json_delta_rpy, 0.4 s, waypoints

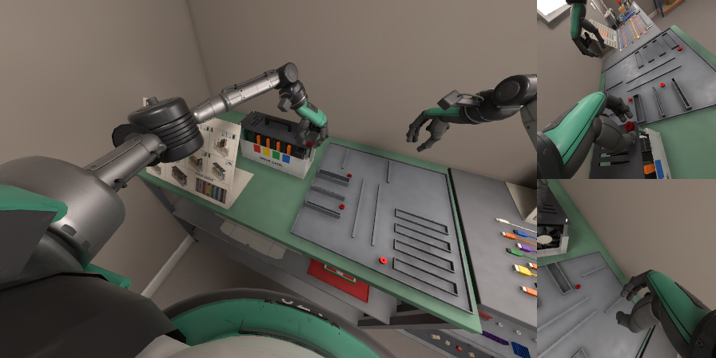R 610 -275 236, 0 -1 -100, 96 27 -1, 28, tips 15 25 124, 24 68 125, 7 68 125, -10 40 66, -21 39 60. L 592 28 183, 0 0 -100, -9 100 0, 24, tips 15 -28 124, 24 -67 125, 6 -67 125, -10 -41 63, -22 -40 57. Base. Head 17 49. Camera 86 22 572, 61 19 -77, 28 -96 -1

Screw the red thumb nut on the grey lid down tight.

{"right": {"position": {"x": -0.7, "y": -0.1, "z": 0.8}, "rotation": {"roll": 0.1, "pitch": 0.0, "yaw": -0.2}, "grip": 0.28, "thumb": {"thumb_x": 0.2, "thumb_y": -0.5, "thumb_z": 0.0}, "index": {"index_x": -0.1, "index_y": -0.7, "index_z": 0.0}, "middle": {"middle_x": 0.0, "middle_y": -0.2, "middle_z": 0.0}, "ring": {"ring_x": -0.1, "ring_y": 0.1, "ring_z": -0.3}, "little": {"little_x": 0.4, "little_y": 0.5, "little_z": -0.3}}, "left": {"position": {"x": 0.4, "y": -0.3, "z": 2.2}, "rotation": {"roll": 0.0, "pitch": 0.2, "yaw": 36.0}, "grip": 0.25, "thumb": {"thumb_x": -0.1, "thumb_y": -0.2, "thumb_z": 0.0}, "index": {"index_x": 0.0, "index_y": 0.9, "index_z": 0.0}, "middle": {"middle_x": 0.0, "middle_y": 0.2, "middle_z": 0.0}, "ring": {"ring_x": 0.0, "ring_y": 0.0, "ring_z": 2.0}, "little": {"little_x": 0.0, "little_y": 0.0, "little_z": 2.0}}, "base": {"forward": 0.0, "left": -0.2, "turn_left": -0.1}, "head": {"pan": 0.0, "tilt": -0.1}}
